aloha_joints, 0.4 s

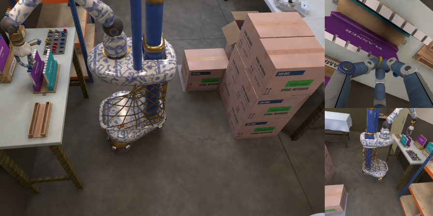R joints -6 30 10 99 -7 51 -71, 519 109 923, 1 -1 -100, 0 100 -1, 0, tips 0 -8 144, 4 6 144, -5 6 144. Torso joints 514. Base. Camera -18 1177 1915, -12 -58 -80, -99 12 6
[-0.102, 0.524, 0.178, 1.733, -0.126, 0.891, -1.237, 0.00, 0.000, -0.008, 0.144, 0.004, 0.006, 0.144, -0.005, 0.006, 0.144, 0.514, 0.000, 0.000, 0.000]

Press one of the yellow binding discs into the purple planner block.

[-0.102, 0.526, 0.178, 1.732, -0.126, 0.898, -1.236, 0.00, 0.000, -0.009, 0.144, 0.004, 0.006, 0.145, -0.006, 0.006, 0.145, 0.513, 0.000, 0.000, 0.000]
